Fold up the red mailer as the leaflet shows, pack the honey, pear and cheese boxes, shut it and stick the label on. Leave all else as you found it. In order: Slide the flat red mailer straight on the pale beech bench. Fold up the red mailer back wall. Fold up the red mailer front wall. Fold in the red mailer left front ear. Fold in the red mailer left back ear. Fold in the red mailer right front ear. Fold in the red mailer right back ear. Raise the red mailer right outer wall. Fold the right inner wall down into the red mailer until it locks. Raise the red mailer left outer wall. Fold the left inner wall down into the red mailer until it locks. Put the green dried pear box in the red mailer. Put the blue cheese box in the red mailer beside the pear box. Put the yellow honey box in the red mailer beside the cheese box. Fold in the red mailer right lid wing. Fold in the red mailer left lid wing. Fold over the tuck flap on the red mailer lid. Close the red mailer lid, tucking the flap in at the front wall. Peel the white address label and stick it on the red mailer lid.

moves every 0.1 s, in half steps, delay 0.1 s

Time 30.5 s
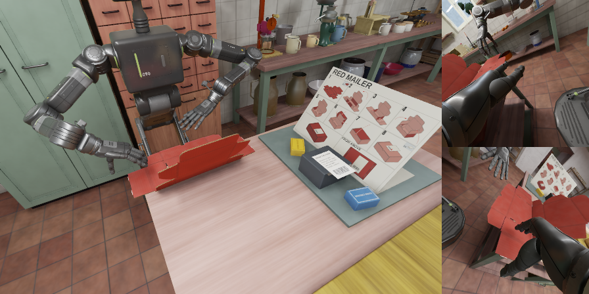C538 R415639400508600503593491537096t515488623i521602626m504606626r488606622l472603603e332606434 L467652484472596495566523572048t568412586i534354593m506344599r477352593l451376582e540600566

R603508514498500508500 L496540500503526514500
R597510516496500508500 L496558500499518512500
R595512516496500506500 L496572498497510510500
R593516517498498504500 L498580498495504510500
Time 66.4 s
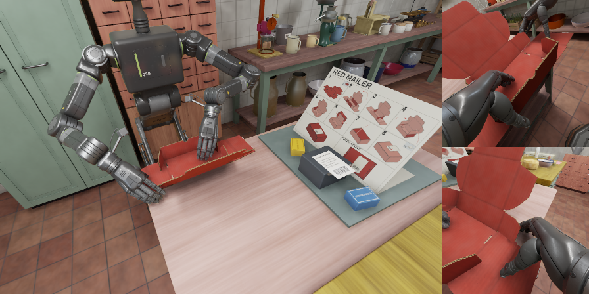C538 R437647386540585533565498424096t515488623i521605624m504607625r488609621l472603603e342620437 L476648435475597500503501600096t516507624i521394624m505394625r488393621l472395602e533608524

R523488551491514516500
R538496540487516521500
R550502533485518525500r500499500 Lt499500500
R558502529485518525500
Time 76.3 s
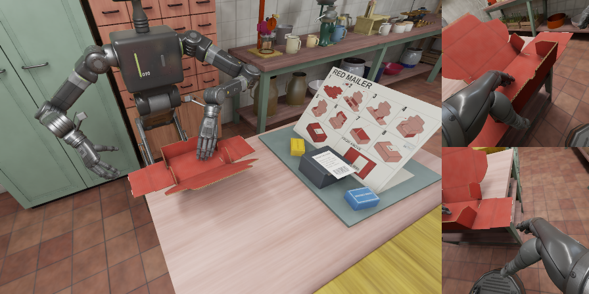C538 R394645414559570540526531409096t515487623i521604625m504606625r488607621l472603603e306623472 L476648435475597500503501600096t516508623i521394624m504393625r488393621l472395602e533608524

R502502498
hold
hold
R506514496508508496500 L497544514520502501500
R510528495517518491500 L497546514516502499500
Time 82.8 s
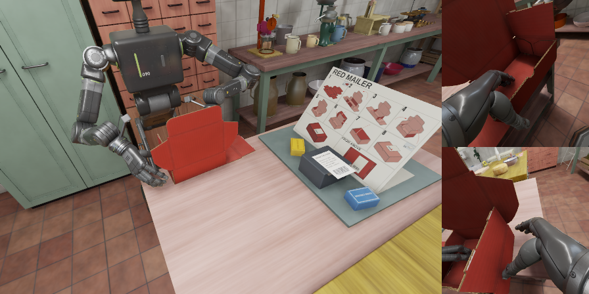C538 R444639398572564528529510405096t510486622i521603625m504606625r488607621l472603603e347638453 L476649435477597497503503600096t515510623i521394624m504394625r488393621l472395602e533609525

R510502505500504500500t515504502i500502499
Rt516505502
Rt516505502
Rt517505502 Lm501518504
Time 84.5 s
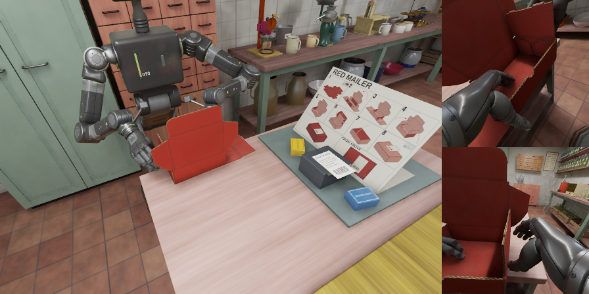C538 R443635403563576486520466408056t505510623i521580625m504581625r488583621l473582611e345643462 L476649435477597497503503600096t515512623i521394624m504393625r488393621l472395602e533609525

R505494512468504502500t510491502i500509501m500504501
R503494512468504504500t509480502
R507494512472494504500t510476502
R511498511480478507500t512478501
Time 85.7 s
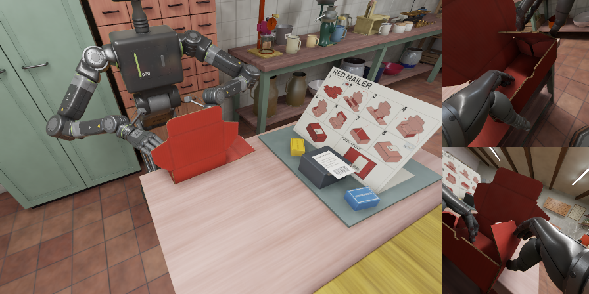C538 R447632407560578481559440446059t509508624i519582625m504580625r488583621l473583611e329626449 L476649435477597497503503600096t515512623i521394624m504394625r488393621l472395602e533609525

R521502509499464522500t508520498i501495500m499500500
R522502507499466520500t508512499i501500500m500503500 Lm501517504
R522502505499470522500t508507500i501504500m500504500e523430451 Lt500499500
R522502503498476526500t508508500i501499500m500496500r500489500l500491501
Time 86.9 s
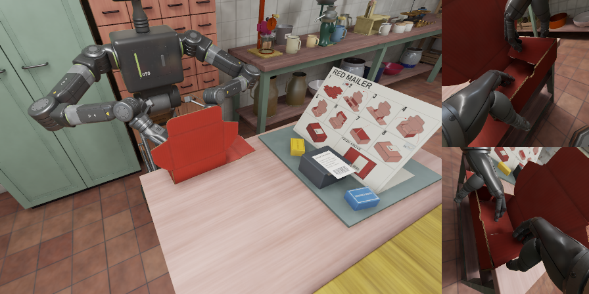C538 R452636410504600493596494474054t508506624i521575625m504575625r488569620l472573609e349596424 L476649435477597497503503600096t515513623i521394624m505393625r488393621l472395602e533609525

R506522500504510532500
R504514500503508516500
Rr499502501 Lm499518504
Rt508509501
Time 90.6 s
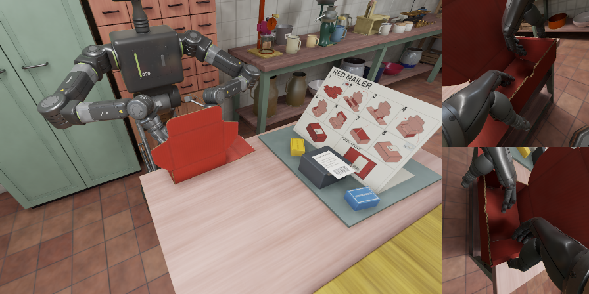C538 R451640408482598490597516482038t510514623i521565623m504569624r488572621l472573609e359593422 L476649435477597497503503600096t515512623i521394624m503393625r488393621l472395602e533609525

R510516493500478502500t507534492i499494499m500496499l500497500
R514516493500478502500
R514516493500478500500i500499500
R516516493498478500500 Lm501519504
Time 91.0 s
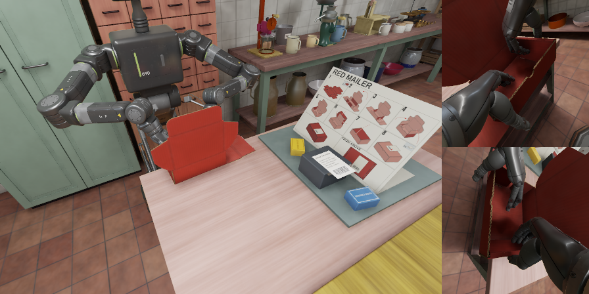C538 R450641407482597486598518497025t512521623i520558622m504565623r488570620l472570609e359592422 L476649435477597497503503600096t515512623i521394624m503393625r488393621l472395602e533609525

R514516495498478500500r500498500
R516516495498478502500 Lm501519504
R516516495500478502500r500498500
R514516495500478502500 Lm501519504
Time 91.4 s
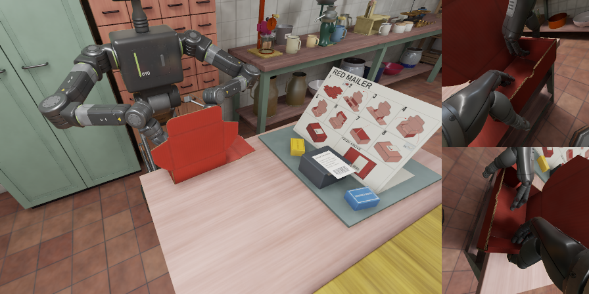C538 R451643405483597482597519512024t514523623i520558622m505565623r488568620l472570609e360593422 L476649435477597497503503600096t515512623i521394624m503393625r488393621l472395602e533609525

R514516495500478500500t503527492
R514516495498476500500r500499500
R512518493498476502500r500499500
R512518493498476502500
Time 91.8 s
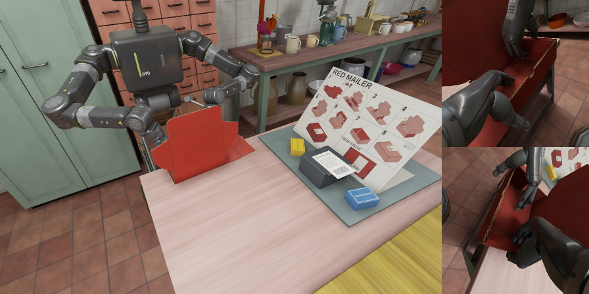C538 R452645404485597478594520527024t517523623i520559622m505564623r488566620l472570609e362593422 L476649435477597497503503600096t515512623i521394624m504393625r488393621l472395602e533609525

R511520491500478502500r500499500 Lm501519503
R511520491500478502500t500526492r500499500
R507522488498478502500
R505520488498480500500r500499500
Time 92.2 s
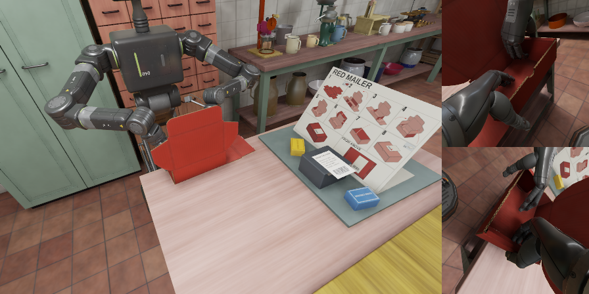C538 R452646403487596476589522540024t520524623i520561622m505564623r488565620l472570609e364594422 L476649435477597497503503600096t515512623i521394624m504393625r488393621l472395602e533609525

R501520488r500499500
R499518488i500495499 Lm500520503
R497518488
R497518488t497528491i500488498m500494500r500499500l500498500
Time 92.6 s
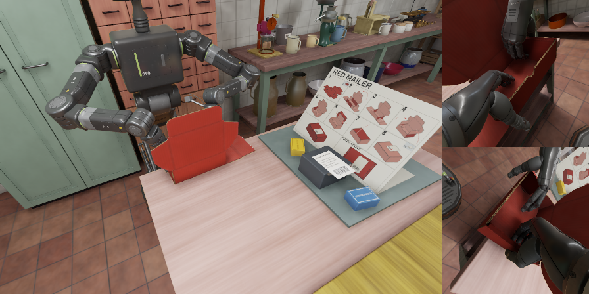C538 R452646402490596475586521546024t521526623i521565623m505565623r488564620l472570609e365594422 L476649435477597497503503600096t515512623i521394624m505393625r488393621l472395602e533609525

R495518488l500494500
R495520488
R495520488498500504500
Lm500521503
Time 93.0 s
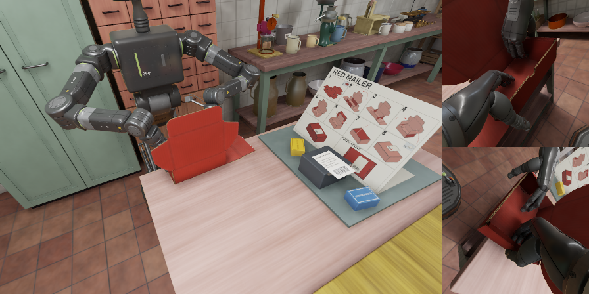C538 R452646402491596475586520547023t521527623i521565624m505565624r488563620l472565609e364594422 L476649435477597497503503600096t515512623i521394624m505392625r488393621l472395602e533609525

R495518488 Lt501500500m500522504
R495514488
R495510488 Lm499522504
R495508488
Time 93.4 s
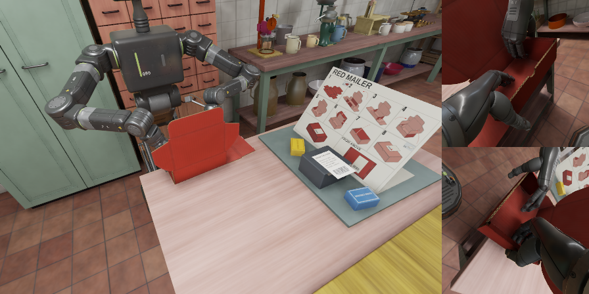C538 R452646402490596474586521547023t521527623i521565625m504566624r488563620l472564609e364594422 L476649435477597497503503600096t516512623i521394624m505393625r488393621l472395602e533609525

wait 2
Lm499522503
Lt499499500
Lt499497500m499523503
Lt500496500
hold
R495508488
R495504488 Lm500523504
R497500488t497525491i500486495m500491497r500499500 Lt500500501
R497500488
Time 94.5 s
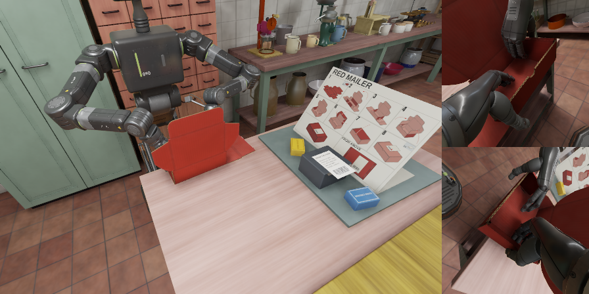C538 R451645402490596475586521547023t522529623i521566625m504567625r488563620l472564609e364594422 L476649435477597497503504600096t516508623i521394624m504393625r488393621l472395602e533609525

hold
hold
hold
R499496490
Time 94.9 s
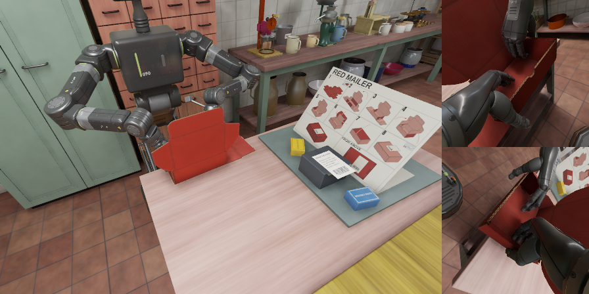C538 R451645402490596475586521547021t522530623i521566624m504566625r488563620l472564609e364594422 L476649435477597497503504600096t516508623i521394624m504393625r488393621l472395602e533609525

R499494490 Lt500499500
hold
Lm499523503
hold
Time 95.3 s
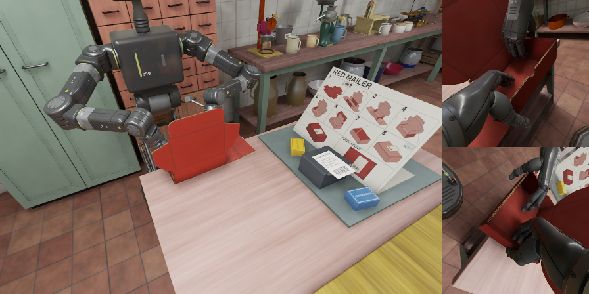C538 R451645402489596475586522547021t522530623i521566624m504566625r488563620l472564609e364594422 L476649435477597497503504600096t516508623i521394624m504394625r488393621l472395602e533609525

hold
R501490490 Lt499500500
R501486490e500484496 Lm500522503
R500486492t496522492i499485496m500490496r500499500
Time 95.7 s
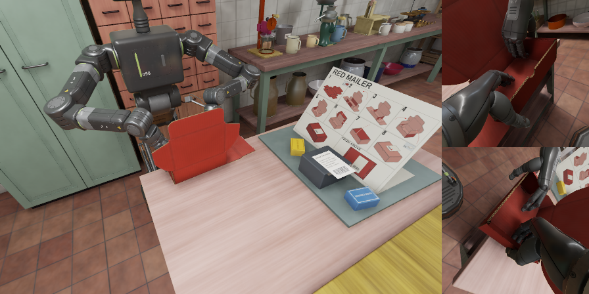C538 R451645402489596475585522547020t522531623i521566624m504566625r488563620l472564609e364594422 L476649435477597497503504600096t516508623i521394624m504394625r488393621l472395602e533609525

R500486492t496524491i499481495m500487496l500498500
Rm500487496l500496500 Lm499521503
Rt497524491i499481494m501487496r500499500
hold
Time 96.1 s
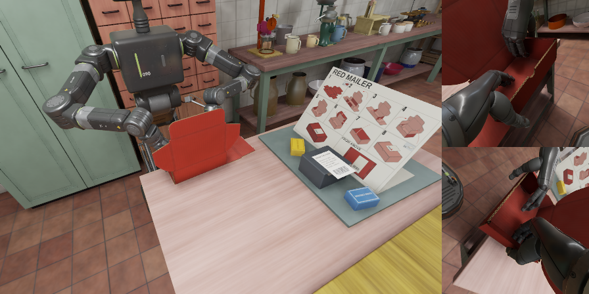C538 R451645401489596475585522547016t521532623i521564625m504563625r488562620l472562609e364592422 L476649435477597497503504600096t515508623i521394624m504394625r488393621l472395602e533609525

Rt497526490i499482494m501488496r500499500l501497500 Lt501500500
Lm499520503
hold
Rt497524490i499486495m500491497r500499500l500497500 Lm500520503
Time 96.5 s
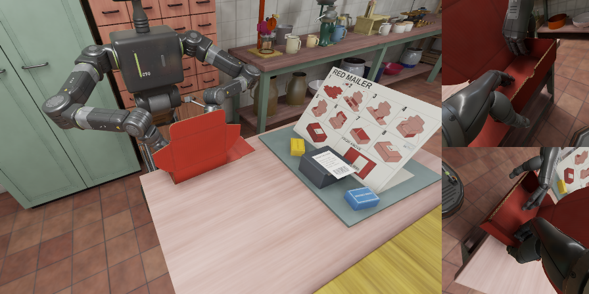C538 R450645401488596474585523547006t522536623i521557624m505557624r488561620l473559609e363592422 L476649434477597497503504600096t516508623i521394624m503395625r488393621l472395602e533609525

Rt497524489i499487495
Rt497525489i499486495m500492497l500497500 Lm500519503
Rr500499500
hold
Lt499500500
Lm500519504
hold
hold
hold
Lm500519504
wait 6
Lm500518504
hold
hold
hold
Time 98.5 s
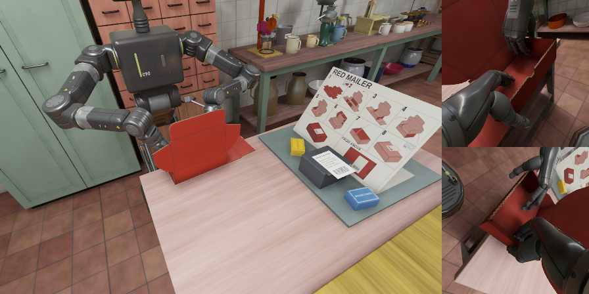C538 R450645401488596474585523547004t522536623i522556625m505556624r488559620l473555609e363592421 L476649435477597497503503600096t515508623i521394624m504394625r488393621l472395602e533609525

Rt498526488r500499500
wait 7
Lm499518503
hold
Lt500500499
hold
Lt501500500
hold
hold
hold
Lm500518504
Lt499500500
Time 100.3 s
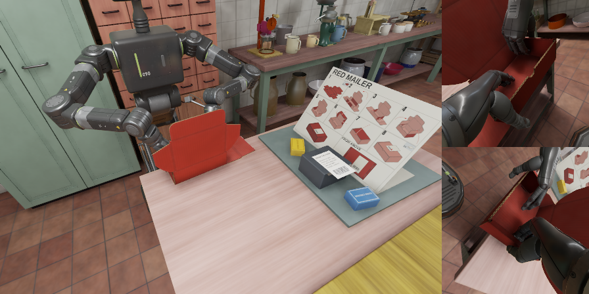C538 R450645401488596474585523547004t522536624i522556625m505556624r488558620l473555609e363592421 L476649435477597497503503600096t516508623i521394624m504394625r488393621l472395602e533609525

hold
hold
Lm500518504
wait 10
Rt499526488i498486494r500499500
hold
hold
hold
Lm499518505
hold
hold
Lt499501500
Lt499503500m500517503
Lt500503500
Lt500503500
hold
hold
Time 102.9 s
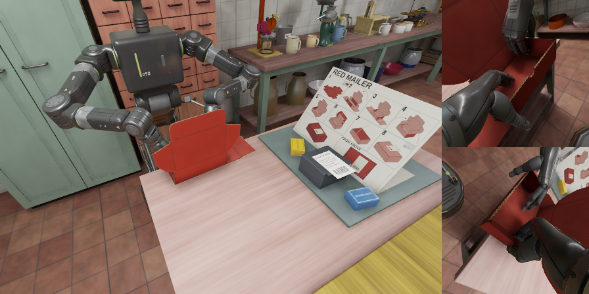C538 R450645401488596474585523547004t521536624i519555624m505556624r488557620l473555609e363592421 L476649435477597497503504600096t515512623i521394624m504394626r488393621l472395602e533609525

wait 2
Lt500498501
Lm500518503
Lt500498501
hold
Rt499525489i501488495r500499500
R506492498491496489500t498522491i501489496m500493497 Lt500498501
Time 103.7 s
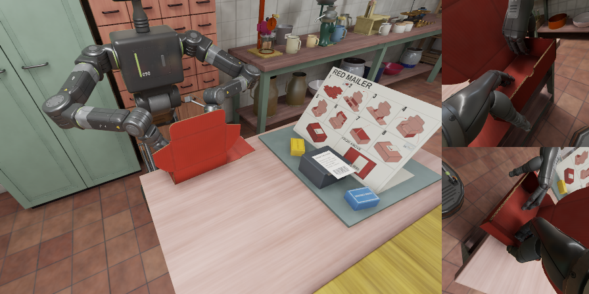C538 R450645401488596474585523547004t521536624i520555624m505556624r488557620l473555609e363592421 L476649435477597497503504600096t515513623i521394624m504393625r488393621l472395602e533609525

R502496500481492479500t498521492i500490496m500494498
R500500500474488472500t497519492
R500504500472488470500t497518493i499491496m500495497
R500508498474488470500
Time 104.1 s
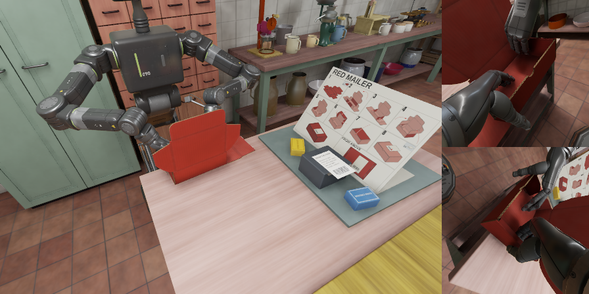C538 R450645401503592462585518549004t522536624i521555624m505555625r488557620l473555609e357594422 L476649435477597497503503600096t515511623i521394624m504393625r488393621l472395602e533609525

R500512498474488472500t497517494i500492497
R500516496474488472500m500496498
R500520496472486472500 Lm500519503
R498522496474486472500m500497499 Lm500520503
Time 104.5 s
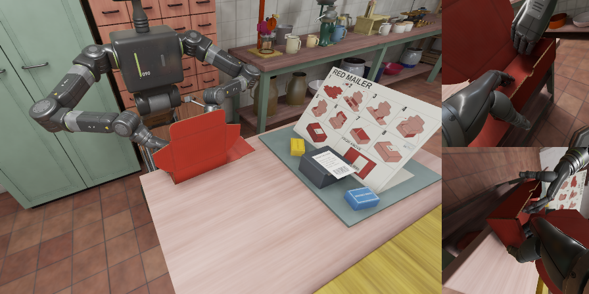C538 R450645401524581447584511554004t521536624i521555624m504554624r488556620l473555609e346599425 L476649435477597497503503600096t515511623i521394624m504392625r488393621l472395602e533609525

R498524496475488475500 Lt500501500
R500526494483492483500
R502528494492496492500t500516494
R504530494t498516494i499493497 Lm500521504
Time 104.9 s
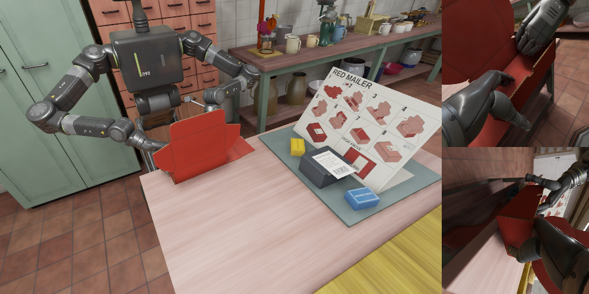C538 R450646401539568438581507558004t519536623i521555624m504554624r488556620l473555609e338603429 L476649435477597498503503600096t515513623i521394624m504392625r488393621l472395602e533609525

R504534494
R502534494 Lm500522504
hold
Lm501523504
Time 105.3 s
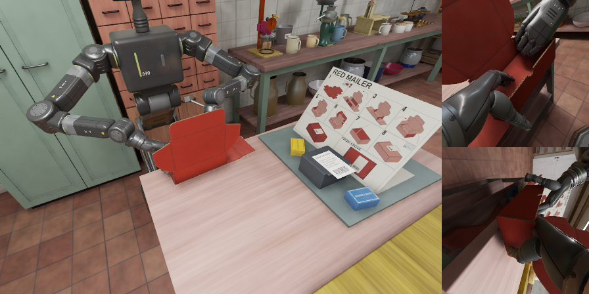C538 R450647401539569439581506558004t518535624i520554624m504554624r488556620l473555609e338603429 L476649435477597498503503600096t515512623i521394624m503392625r488393621l472395602e533609525

hold
R502532492 Lm501524504
hold
hold
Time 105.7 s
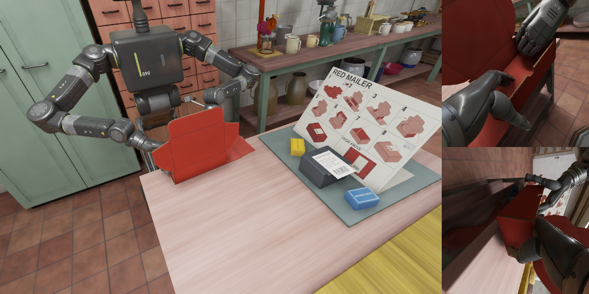C538 R450647401538569439581506558004t518535624i520554624m504554624r488556620l473555609e339603429 L476649435477597497503503600096t515512623i521394624m504392625r488393621l472395602e533609525

hold
Lm501525503
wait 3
Lm500525504
hold
Lt499500500m500526504
hold
hold
R504528494 L498526504512502505500
R504524494 L500504496506502504500m501526503e502492496
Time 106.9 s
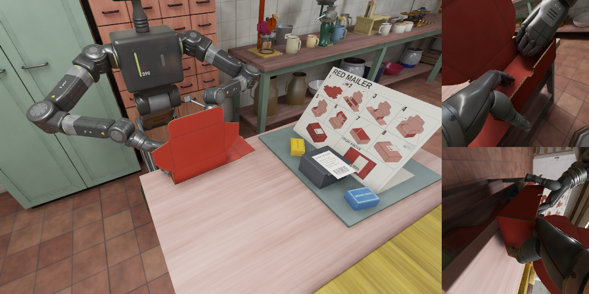C538 R450647401539569439581506558004t518535624i520554624m504554624r488556620l473555609e339603429 L476649435477597497503504600096t515513623i521394624m504393625r488393621l472395602e533609525

L500466496m501525502
L500428502514502503500
L498400508516502501500m499495499
L499406516516500501500m499479498
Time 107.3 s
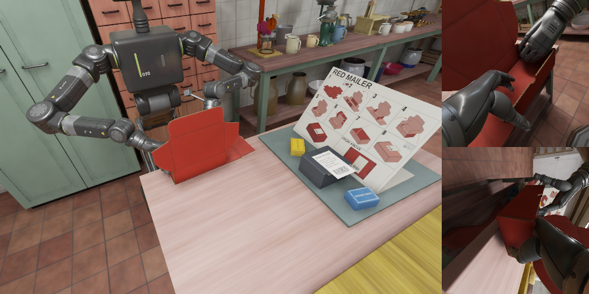C538 R450647401538569439581506558004t518535624i520555624m504554624r488556620l473555609e338603429 L476639435476597500503501600091t515512623i521394624m505418628r488393621l472395602e534605524

R504524494 L521442523508488506500m499478497
L548478533495476512500t501500500m500485498
R504524494 L582500543489470515500e536494606
L597504548487470515500
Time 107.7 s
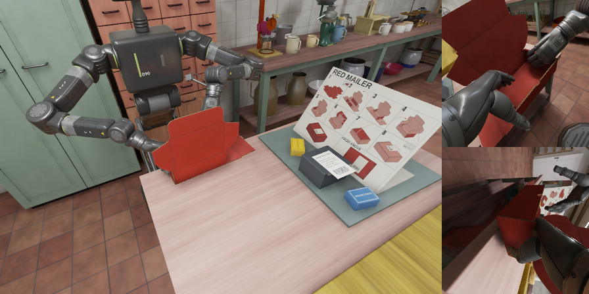C538 R450647401539569439581506558004t518535623i520555624m504554624r488556620l473555609e338603429 L481629441471596499493499600096t515512623i521394624m504395626r488393621l472395602e538599526

L597504548491468516500
L584506545495470518500
L570508540503472520500
L562514538507472522500
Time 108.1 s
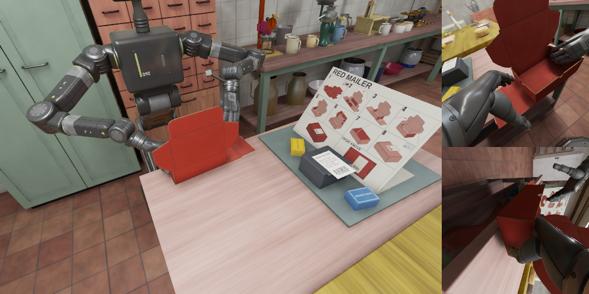C538 R450647401539569439581506558004t518535624i520555624m504554624r488556620l473555609e338603429 L498629451462591486472503596096t515512623i521394624m504394626r488393621l472395602e543596550

L556518537509472525500
L552522539511472525500
L546524543511472523500
L537528546511472523500
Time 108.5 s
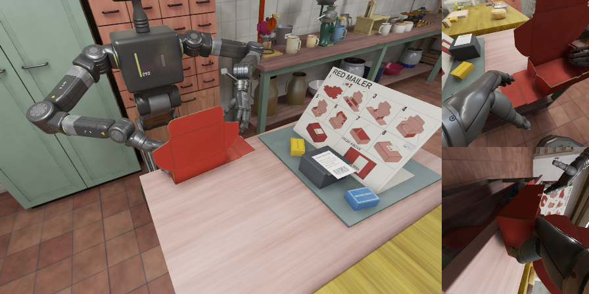C538 R450647401539569439581506558004t518535624i520555624m504554624r488556620l473555609e338603429 L509632459450585482454491588096t515512623i521394624m504394626r488393621l472395602e543591564

L529534552509474525500
L523542559506476526500
L514552571506476528500
L510556573506478526500
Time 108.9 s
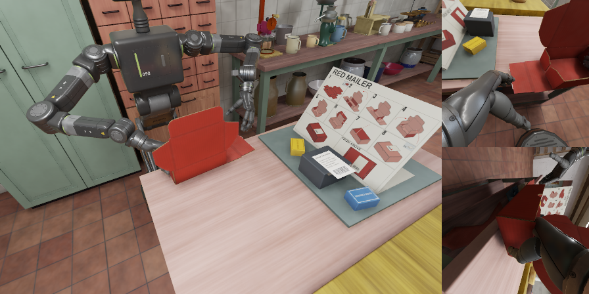C538 R450647401539569439581506558004t518535624i520555624m504554624r488556620l473555609e338603429 L514639471440576476441478578096t515512623i521394624m504394626r488393621l472395602e542585576

L505540548505486518500
hold
L500502498
hold
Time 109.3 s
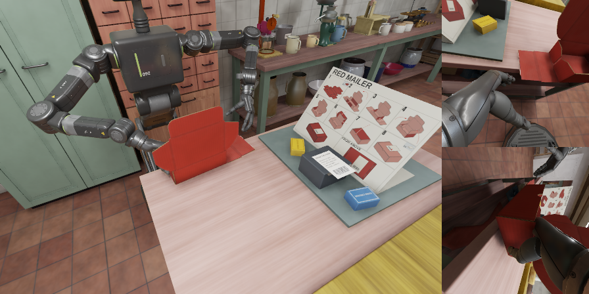C538 R450647401539569439581506558004t518535624i520555624m504554624r488556620l473555609e338603429 L514645479434570473438469572096t515512623i521394624m504394626r488393621l472395602e540578583

hold
hold
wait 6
Re502510504 Le498508504
hold
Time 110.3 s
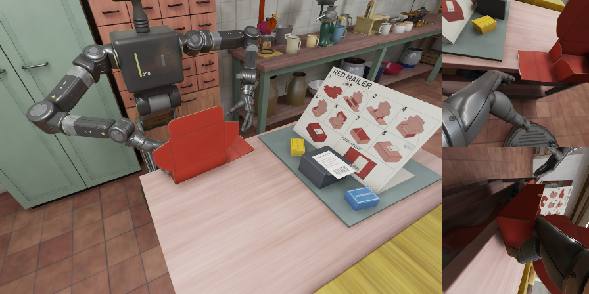C538 R450647401539569439581506558004t518535624i520555624m504554624r488556620l473555609e338603429 L514645479434570473438469572096t515512623i521394624m504394626r488393621l472395602e540578583

hold
Le496514506
hold
Le496516508
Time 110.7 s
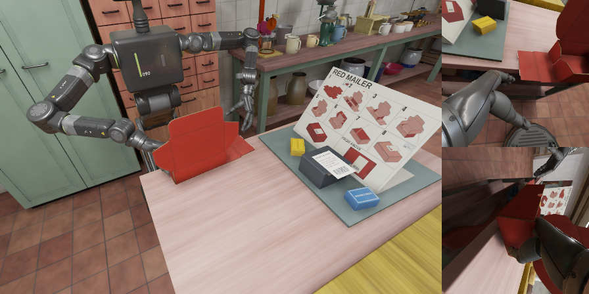C538 R450647401539569439581506558004t518535623i520555624m504554624r488556620l473555609e338603429 L514645479434570473438469572096t515512623i521394624m504394626r488393621l472395602e539580584

Le494522508
L500502496e489536511
Le485546513
Le479562515
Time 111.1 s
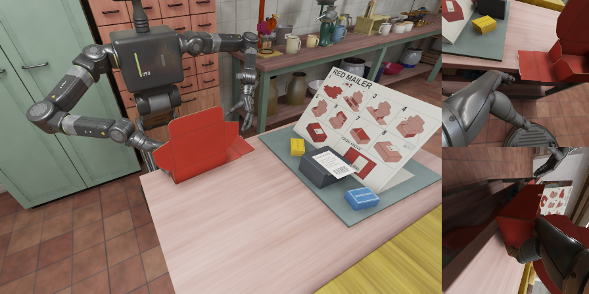C538 R450647401539569439581506558004t518535623i520555624m504554624r488556620l473555609e338603429 L514645479434570473438469572096t515512623i521394624m504394626r488393621l472395602e538585586

Le473576514
Le465588512
Le462590506
L502500496e456590499
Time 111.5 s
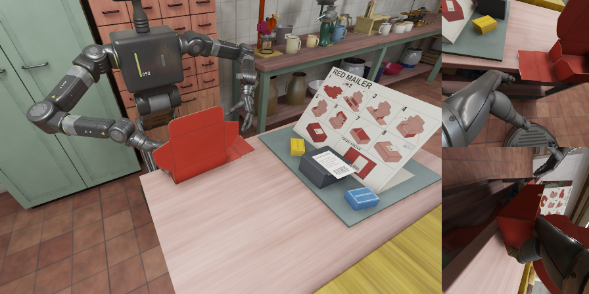C538 R450647401539569439581506558004t518535623i520555624m504554624r488556620l473555609e338603429 L514645479434570473438469572096t515512623i521394624m504394626r488393621l472395602e533600589

Le452590491
Le449588485
Le461566484
hold
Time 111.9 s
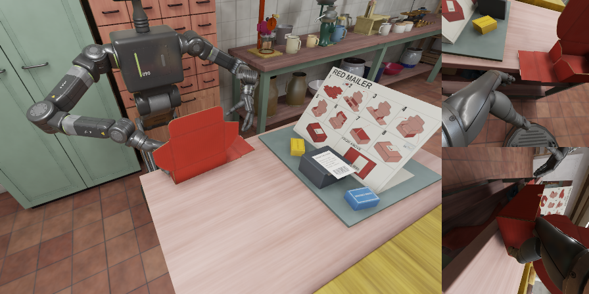C538 R450647401539569439581506558004t518535623i520555624m504554624r488556620l473555609e338603429 L514645479434570473438469572096t515512623i521394624m504394626r488393621l472395602e523618587

hold
hold
hold
R502526494 L494514500502488508500
R502528494 L490528501501478518500
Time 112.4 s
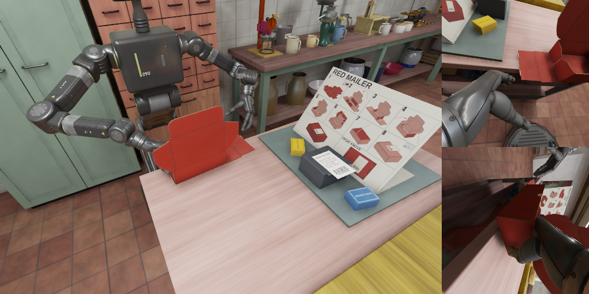C538 R450647401539569439581506558004t518535623i520555624m504554624r488556620l473555609e338603429 L514645479434570473438469572096t515512623i521394624m504394626r488393621l472395602e521622586

L490538495499474524500
L491540481498476526500
L471530452501484518500
L452510431500496506500
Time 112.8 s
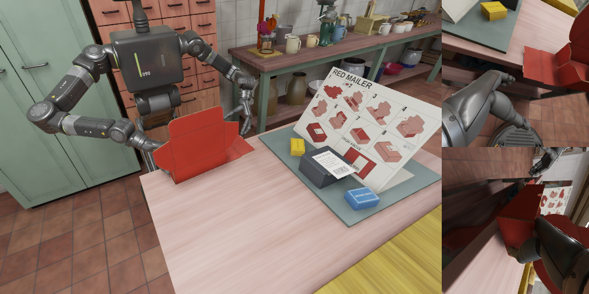C538 R450647401539569439581506558004t517535623i520555624m504554624r488556620l473555609e339603429 L512651478430560462432460562096t515512623i521394624m504394626r488393621l472395602e514628587

L461468444496508496500
L484436471492516492500
L501434488487522487500
L503454488483526487500e517488489
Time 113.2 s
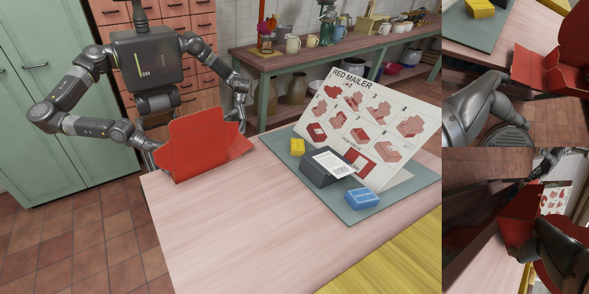C538 R450647401539569439581506558004t517535623i520555624m504554624r488556620l473555609e339603429 L505646469429559463434461565096t515512623i521394624m504394626r488393621l472395602e516631578

L503470482483530487500i501501500
L501476476481530487500
L502484472481530487500i501500500
L504492464481528487500
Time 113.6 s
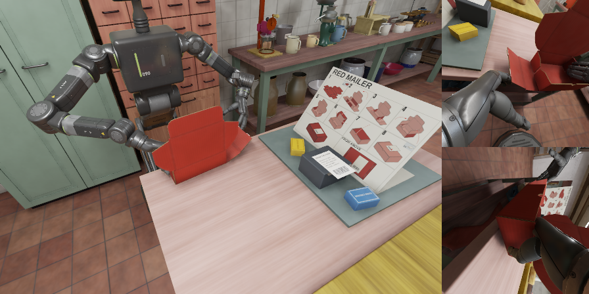C538 R450647401539569439581506559004t517535623i520555624m504554624r488556620l473555609e339603429 L505639466428562469446476580096t515512623i521395624m504394626r488393621l472395602e520629575

L512500439481516487500
L519506411479504489500
L526512393479496489500
L526514395481492489500
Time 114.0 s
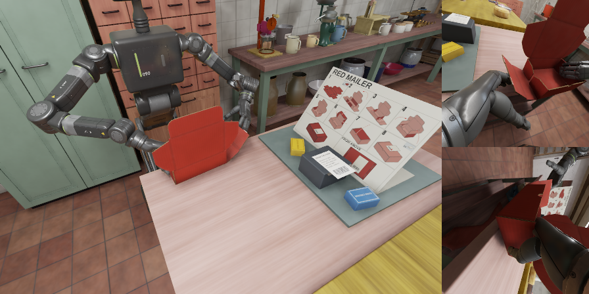C538 R450647401539569439581506558004t517535623i520555624m504554624r488556620l473555609e339603429 L507638455429564469455493589096t516512623i521395624m504394626r488393621l472395602e520632565

L516512425486482491500
L505508456494472496500i502498499
L495504480498464500500i502499499
L491502483500464500500
